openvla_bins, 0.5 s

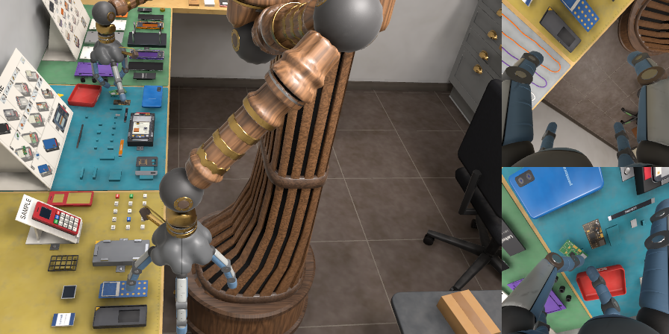R -538 -325 1947, -8 76 64, -87 26 -42, 13, tips 0 -17 179, 144 0 159, 0 16 179, -146 0 158. L -151 256 1103, -8 76 64, -9 -65 75, 195, tips 0 110 179, 110 0 179, 0 -110 179, -110 0 179. Base. Camera 1937, 9 -76 -64

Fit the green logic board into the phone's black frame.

127 125 131 128 120 124 18 128 128 128 128 128 128 128 128 128 128 128 128 128 128 128 128 128 128 255 128 128 128 128 128 128 128 128 128 128 128 128 128 128 128
